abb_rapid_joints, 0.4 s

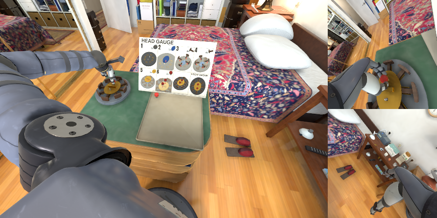R joints 113 43 -93 108 -107 103 -84, 539 -212 294, -1 0 -100, 80 -60 0, 96, tips 15 -12 123, 21 106 124, 4 106 125, -13 107 122, -28 104 102. L joints 55 100 -77 92 59 -49 68, 393 693 66, -1 0 -100, -55 -83 1, 18, tips 16 -30 124, 24 -62 125, 6 -63 125, -10 -40 58, -21 -40 52. Torso joints 596. Base. Camera 109 49 553, 49 41 -77, 64 -77 0
T_ROB_R: MoveAbsJ [113.3,42.6,-93.3,107.9,-106.5,103.2,-83.5], vmax, fine, tool0;
T_ROB_R: g_MoveTo 96.0;
T_ROB_R: Set_thumb [14.9,-12.0,123.1];
T_ROB_R: Set_index [21.1,105.7,124.2];
T_ROB_R: Set_middle [3.9,106.3,125.3];
T_ROB_R: Set_ring [-12.5,106.7,121.6];
T_ROB_R: Set_little [-28.2,104.4,102.2];
T_ROB_L: MoveAbsJ [55.3,99.9,-76.8,91.9,58.9,-49.2,67.6], vmax, fine, tool0;
T_ROB_L: g_MoveTo 17.7;
T_ROB_L: Set_thumb [15.9,-29.8,123.6];
T_ROB_L: Set_index [23.9,-62.0,125.2];
T_ROB_L: Set_middle [6.3,-62.9,124.8];
T_ROB_L: Set_ring [-9.8,-40.4,57.8];
T_ROB_L: Set_little [-21.4,-40.5,52.1];
Set_torso [596.4];
Set_base [0.0,0.0,0.0];

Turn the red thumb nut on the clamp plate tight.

T_ROB_R: MoveAbsJ [113.3,42.6,-93.3,108.0,-106.6,103.2,-83.4], vmax, fine, tool0;
T_ROB_L: MoveAbsJ [51.3,102.6,-77.0,85.0,92.4,-30.2,13.5], vmax, fine, tool0;
T_ROB_L: g_MoveTo 2.7;
T_ROB_L: Set_thumb [14.8,-41.8,120.6];
T_ROB_L: Set_index [22.6,-54.8,123.1];
T_ROB_L: Set_middle [6.2,-57.4,122.6];
T_ROB_L: Set_ring [-10.0,-41.6,56.7];
T_ROB_L: Set_little [-21.4,-41.6,50.9];
